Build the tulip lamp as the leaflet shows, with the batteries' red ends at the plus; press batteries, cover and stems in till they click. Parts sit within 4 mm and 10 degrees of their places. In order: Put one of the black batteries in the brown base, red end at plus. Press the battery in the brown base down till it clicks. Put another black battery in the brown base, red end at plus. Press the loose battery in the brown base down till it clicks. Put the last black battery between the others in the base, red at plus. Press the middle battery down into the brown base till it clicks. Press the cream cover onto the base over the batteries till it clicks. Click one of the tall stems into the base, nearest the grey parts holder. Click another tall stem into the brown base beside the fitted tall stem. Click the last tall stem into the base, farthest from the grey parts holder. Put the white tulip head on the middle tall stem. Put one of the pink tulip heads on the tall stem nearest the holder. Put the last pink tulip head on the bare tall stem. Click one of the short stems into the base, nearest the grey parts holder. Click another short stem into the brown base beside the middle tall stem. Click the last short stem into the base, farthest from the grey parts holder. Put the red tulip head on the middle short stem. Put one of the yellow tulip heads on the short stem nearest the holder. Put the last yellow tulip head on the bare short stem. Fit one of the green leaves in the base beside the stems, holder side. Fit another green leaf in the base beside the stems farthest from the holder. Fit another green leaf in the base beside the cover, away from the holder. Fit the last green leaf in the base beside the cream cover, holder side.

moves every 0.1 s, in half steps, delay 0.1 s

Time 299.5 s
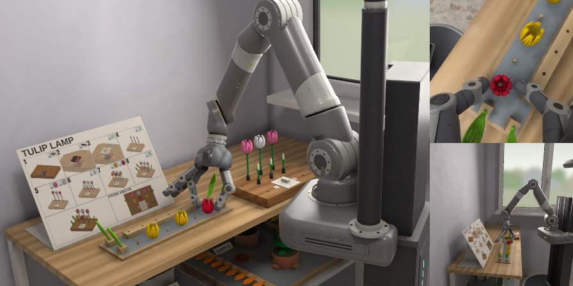C519 R483691663481589459406495532035t500470676i530625657m500528678r470624658e536552643

Rt500505500m500495500
Rt500502499m500497499
Rt500504498i500497503m500492497r500498502
R500496500t500507497i500493506m500488495r500494505
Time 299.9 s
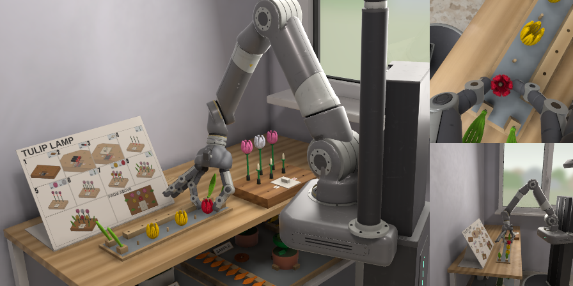C519 R483691663481589460406495532031t500472676i530625657m500526679r470624658e536552643

R500474500i500493506m500488496r500490508
R503452500502502499500t500508498i500492506r500491507
R516444505502516499500i500492506r500492506
R528448511500530500500i500492506r500492505
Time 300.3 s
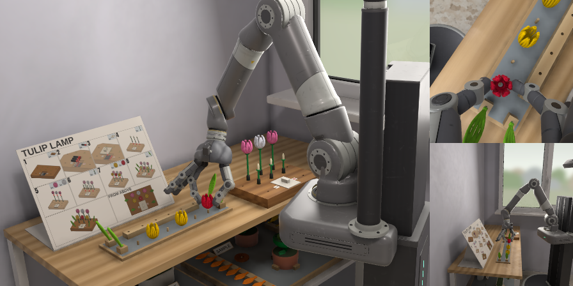C519 R484683663481590461406495535029t500472675i530616664m500525678r470615665e541548637

R533456515498536501500i500492505r500492505
R534462512498536501500i500492505r500492505
R534466512500536500500i500493504r500492505
R535468511500536500500i500492504r500492504
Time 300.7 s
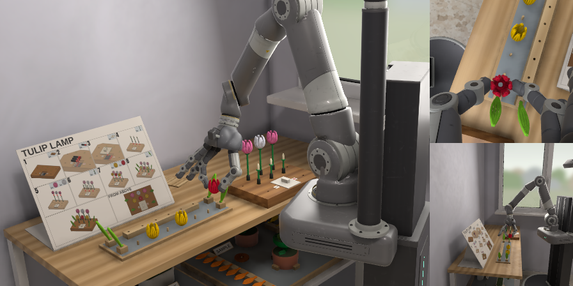C519 R490675666471590466417494556029t500472676i530607670m500525678r470606671e549544630

R535470511500536500500
R535472511500536500500i500494503
R537472510500536500500i500494503r500496502
R538474507500536500500
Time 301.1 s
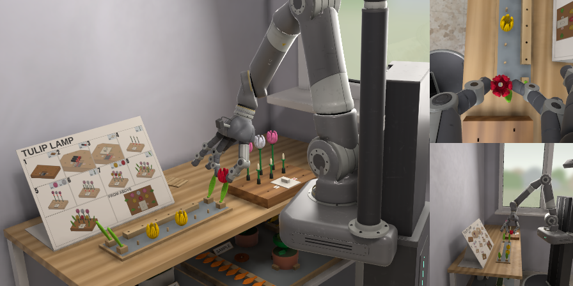C519 R498668669462590476437494577029t500472676i530600674m500525678r470598675e558540620

R539476506500536500500
R539476506499536498500
R539476509499536498500
R539478509500536500500
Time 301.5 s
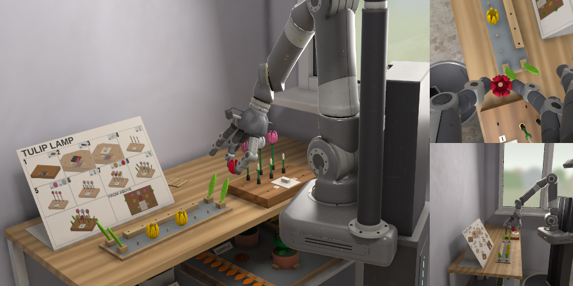C519 R507662671457590489464494593029t500472676i530595676m500525678r470595676e569538606

R538480512502536499500
R536480516502536499500
R535482524500536500500
R534484530500536500500
